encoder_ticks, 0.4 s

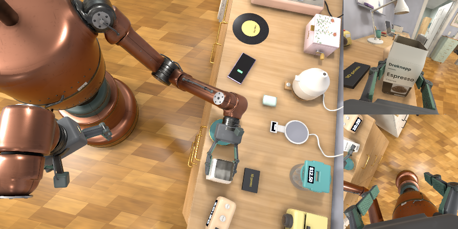R joints 137 45 -94 76 -49 97 -122, 510 6 367, 0 0 -100, 0 -100 0, 138. L joints 34 25 24 93 73 -76 135, 767 337 71, 68 -68 -26, -71 -71 0, 76. Torso joints 285. Camera 704 159 1022, -23 15 -96, 53 85 0
3606,2562,976,2915,1494,3154,657,138,2440,2338,2322,3110,2883,1180,3583,76,285

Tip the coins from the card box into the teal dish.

3606,2562,976,2916,1494,3153,658,138,2417,2333,2317,3187,2822,1215,3588,74,285
